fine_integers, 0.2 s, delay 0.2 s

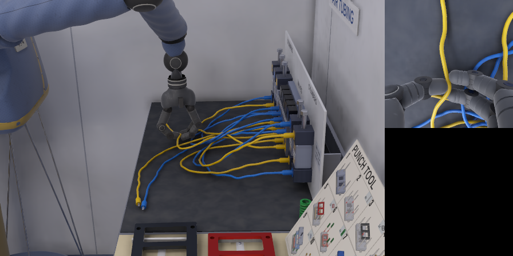R 640 -44 19, 2 -4 -100, 96 26 1, 0, tips 0 -12 158, 15 9 160, -15 8 160. Base. Camera 774 -1791 821, -5 91 -40, 100 4 -3
64011,-4351,1947,18815,24666,-253,0,0,-1206,15835,1517,888,16013,-1517,775,16009,0,0,0

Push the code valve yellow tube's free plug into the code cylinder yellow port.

64009,-4343,1792,18811,24675,-222,0,0,-755,15624,1517,443,15809,-1517,420,15844,4,3,1
